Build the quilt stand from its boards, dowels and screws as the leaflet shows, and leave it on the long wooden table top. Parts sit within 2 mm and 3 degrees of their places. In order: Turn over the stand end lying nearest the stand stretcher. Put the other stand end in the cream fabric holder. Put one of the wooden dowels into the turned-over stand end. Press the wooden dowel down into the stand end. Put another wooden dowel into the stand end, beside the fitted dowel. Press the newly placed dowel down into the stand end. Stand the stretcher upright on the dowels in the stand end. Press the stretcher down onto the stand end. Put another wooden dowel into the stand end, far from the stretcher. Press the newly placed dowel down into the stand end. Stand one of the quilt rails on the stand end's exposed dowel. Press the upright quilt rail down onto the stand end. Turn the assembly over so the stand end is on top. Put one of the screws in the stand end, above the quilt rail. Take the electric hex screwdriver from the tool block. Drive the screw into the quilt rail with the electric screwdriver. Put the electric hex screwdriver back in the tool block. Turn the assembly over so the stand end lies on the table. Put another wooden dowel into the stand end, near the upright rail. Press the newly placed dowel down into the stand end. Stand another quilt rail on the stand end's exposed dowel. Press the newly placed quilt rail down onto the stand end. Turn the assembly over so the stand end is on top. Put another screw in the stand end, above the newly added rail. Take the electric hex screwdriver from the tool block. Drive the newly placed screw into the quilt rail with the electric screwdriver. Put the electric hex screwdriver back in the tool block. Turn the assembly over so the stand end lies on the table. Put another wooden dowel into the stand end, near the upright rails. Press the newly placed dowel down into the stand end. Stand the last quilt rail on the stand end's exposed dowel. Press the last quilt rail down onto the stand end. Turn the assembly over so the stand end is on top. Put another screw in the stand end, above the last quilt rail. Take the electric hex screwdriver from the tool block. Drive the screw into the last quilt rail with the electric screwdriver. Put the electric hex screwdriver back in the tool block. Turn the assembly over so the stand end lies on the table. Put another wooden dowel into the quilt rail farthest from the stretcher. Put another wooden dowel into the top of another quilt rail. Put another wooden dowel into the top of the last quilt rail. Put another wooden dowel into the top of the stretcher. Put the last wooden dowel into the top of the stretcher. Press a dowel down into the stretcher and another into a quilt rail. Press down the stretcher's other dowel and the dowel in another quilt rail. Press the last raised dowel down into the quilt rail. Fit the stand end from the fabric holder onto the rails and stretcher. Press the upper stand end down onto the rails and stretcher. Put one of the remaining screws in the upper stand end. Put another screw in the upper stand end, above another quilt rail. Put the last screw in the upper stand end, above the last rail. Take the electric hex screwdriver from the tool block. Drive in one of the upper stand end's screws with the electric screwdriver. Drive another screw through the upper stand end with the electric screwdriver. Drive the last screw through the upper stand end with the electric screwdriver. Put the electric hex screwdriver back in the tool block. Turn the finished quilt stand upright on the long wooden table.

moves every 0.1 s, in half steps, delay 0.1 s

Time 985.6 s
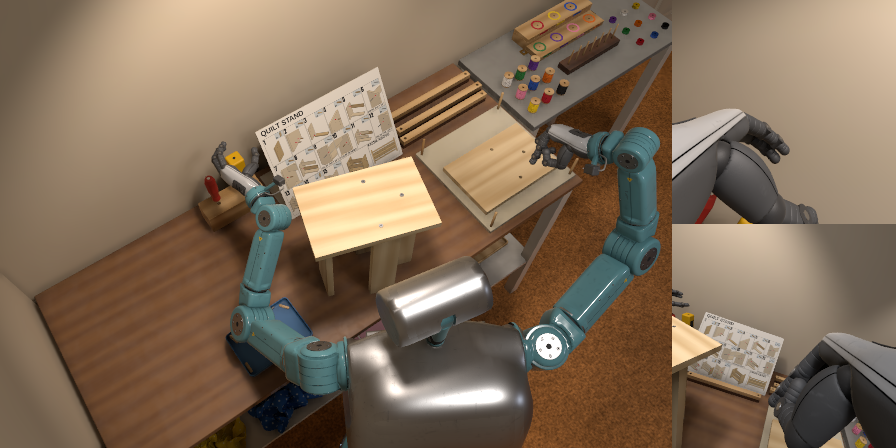C559 R610776457454589499459480589000t521544581i518547624m506543575e664804416 L438812491510516598595528486064t515493624i521414625m504414625e441863392

L539454447478546528500e417434437
L539452447478546528500
L537450445478546528500
L537452445478546528500
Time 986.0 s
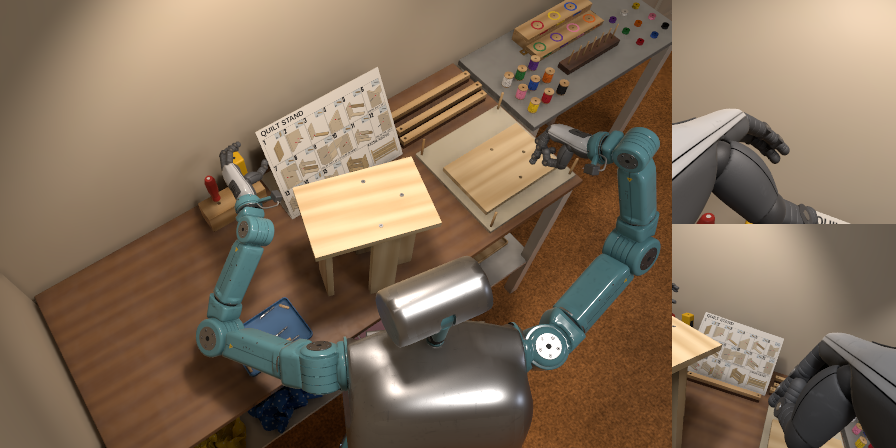C559 R610776457454589499459480589000t521544581i518547624m506543575e664804416 L447804481533533589580540456064t515493624i521414625m504414625e425848379

L539452447478546526500
L538450449478546526500
L536448451478544526500
L536448451478544526500
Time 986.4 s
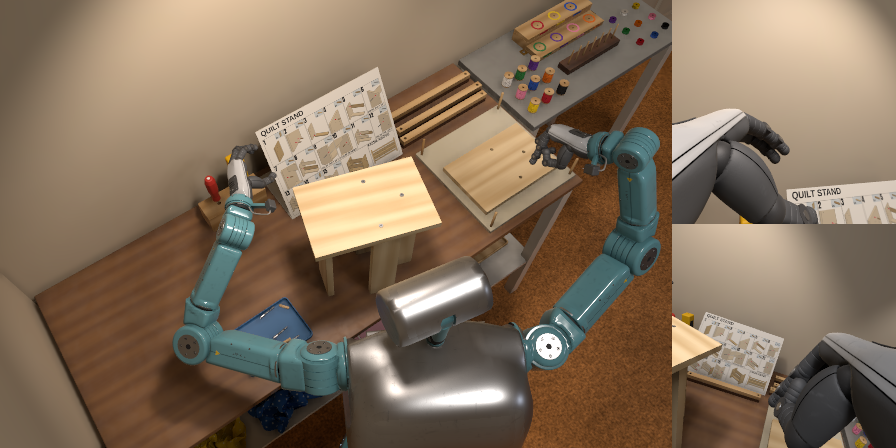C559 R610776457454589499459480589000t521544581i518547624m506543575e664804416 L456795469549554568552544427064t515493624i521414625m504414625e419833374

L540450449478546526500
L544452450478546526500
L544452450478546528500
L546452450478546528500
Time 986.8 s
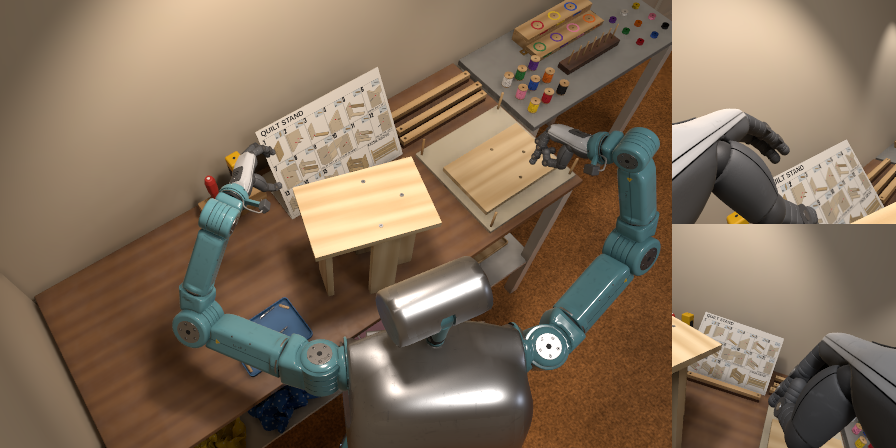C559 R610776457454589499459480589000t521544581i518547624m506543575e664804416 L466785456554576536511536408064t515493624i521414625m504414625e423823384

L546452452478546526500
L540458457480540524500
L533468465484532521500e528438528
L522478474489522515500e517456511
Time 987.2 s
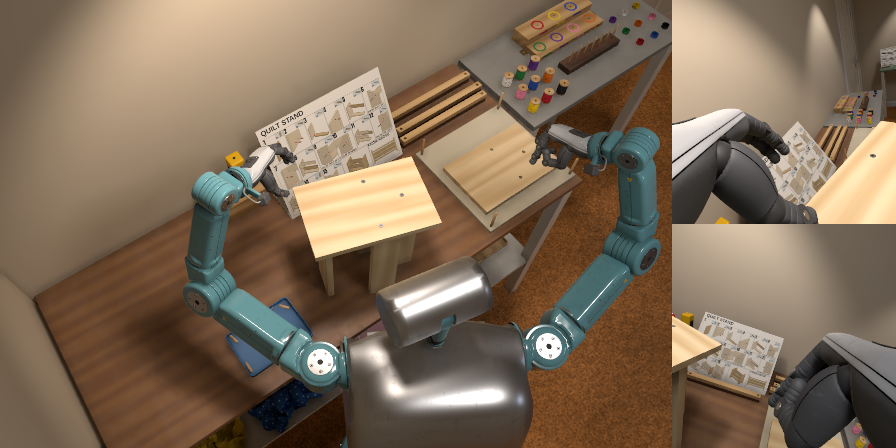C559 R610776457454589499459480589000t521544581i518547624m506543575e664804416 L474778447548587514483525405064t515493624i521414625m504414625e430809395

L513484483493514509500e510466505
L507492493
hold
hold
